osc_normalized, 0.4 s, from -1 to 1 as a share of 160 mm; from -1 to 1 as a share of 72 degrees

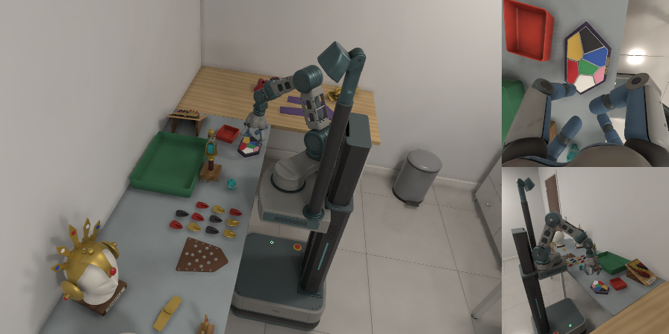R 275 -326 874, 12 -2 -99, -73 68 -10, 61, tips 0 -35 157, 21 0 125, 0 45 158, -21 0 125. Base. Camera 104 1210 2034, 8 -75 -66, -98 -17 8

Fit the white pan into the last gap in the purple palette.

[0.000, 0.000, 0.000, 0.000, 0.000, 0.000, 0.23, 0.000, 0.000, 0.000, 0.000, 0.000, 0.000, 0.000, 0.000, 0.000, 0.000, 0.000, 0.000, -0.442, 0.000, -0.001]
